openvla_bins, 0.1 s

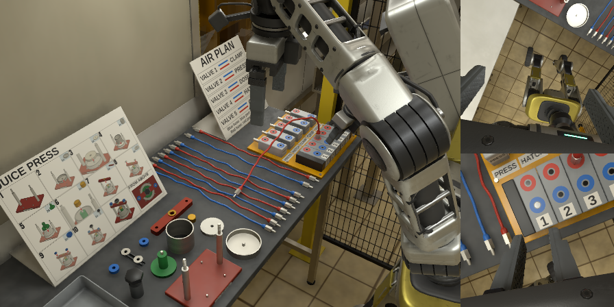R 321 -49 1433, -30 60 75, 72 -38 59, 27. L 64 -90 767, 0 80 60, 35 -56 75, 110. Base. Camera 952, 0 -80 -60

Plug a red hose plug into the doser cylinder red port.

115 135 115 115 147 128 62 128 128 128 128 128 128 255 128 128 128
